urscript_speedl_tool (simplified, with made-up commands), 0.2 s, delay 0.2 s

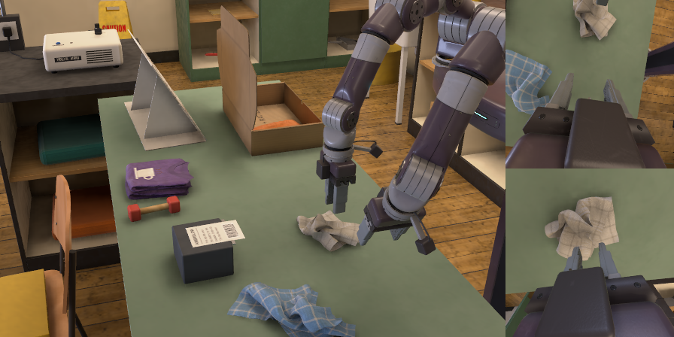R 186 743 1236, 0 100 0, -31 0 95, 34. L 242 677 1007, -13 85 52, 97 0 25, 59. Base. Camera 815, 0 47 89, 100 1 0

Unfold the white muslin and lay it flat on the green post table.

right: speedl(in_tool([0.000, 0.001, -0.033, -0.01, 0.00, -0.59]), a=5)
right: rq_move(163)
left: speedl(in_tool([-0.009, 0.009, -0.015, 0.00, 0.00, 0.00]), a=5)
left: rq_move(103)
set_base([0.000, 0.000, 0.00])
